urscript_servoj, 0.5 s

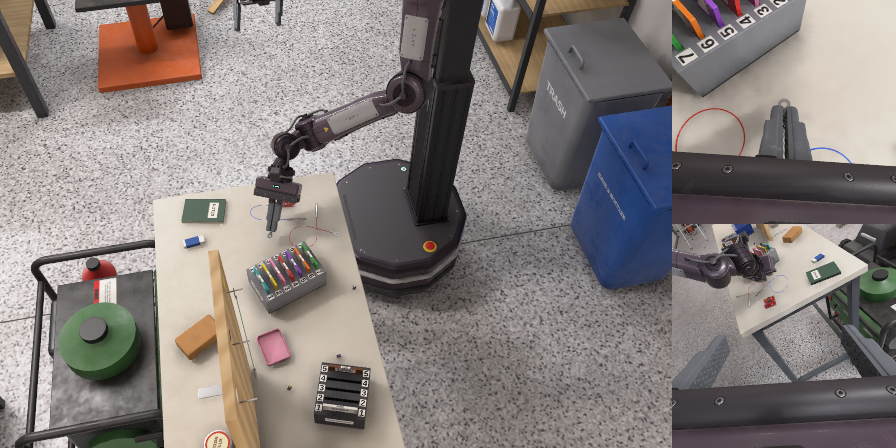R joints 10 57 -35 105 -43 19 -135, 423 -104 270, 18 89 -43, 92 -31 -25, 110. L joints 5 25 -35 65 39 -55 -113, 472 422 43, 31 64 -71, 91 -42 2, 2. Torso joints 945. Base. Camera 490 1429 1398, -11 -58 -80, -98 19 -1
servoj([0.1677, 0.9978, -0.6114, 1.8283, -0.7519, 0.3402, -2.3640]) # right
rq_move(0) # right
servoj([0.0910, 0.4365, -0.6085, 1.1304, 0.6844, -0.9628, -1.9687]) # left
rq_move(250) # left
set_torso([0.945])
set_base([0.000, 0.000, 0.0000])

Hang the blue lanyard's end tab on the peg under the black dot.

servoj([0.1698, 0.9961, -0.6128, 1.8248, -0.7534, 0.3407, -2.3649]) # right
servoj([-0.1016, 0.8073, -0.8849, 1.5966, 1.0867, -0.6828, -2.1474]) # left
rq_move(255) # left
